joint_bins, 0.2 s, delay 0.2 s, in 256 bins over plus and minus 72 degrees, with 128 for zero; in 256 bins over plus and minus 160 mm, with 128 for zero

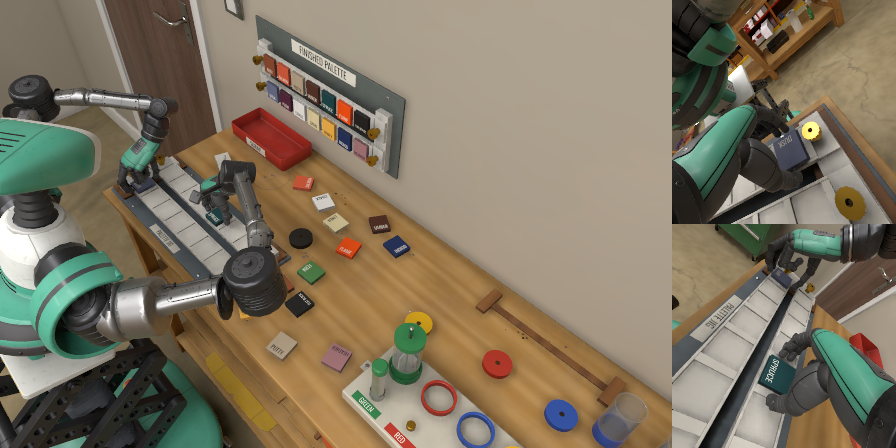R joints 119 42 -103 110 120 -51 -31, 446 -3 54, -2 0 -100, 0 100 0, 58, tips 15 10 124, 23 81 125, 6 85 125, -10 40 62, -21 39 55. L joints 115 60 -100 112 127 -111 -123, 365 234 52, -2 0 -100, 100 0 -2, 60, tips 15 -9 125, 24 -84 126, 7 -84 125, -10 -41 61, -22 -40 55. Torso joints 163. Base. Camera 25 -917 1042, 45 51 -73, 74 -67 -1

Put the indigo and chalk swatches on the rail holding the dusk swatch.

133 135 123 127 124 130 137 146 128 128 128 128 128 128 128 126 128 128 128 129 128 128 128 128 120 128 116 134 140 145 155 128 128 128 128 128 128 128 128 128 128 128 128 128 128 128 127 128 128 128
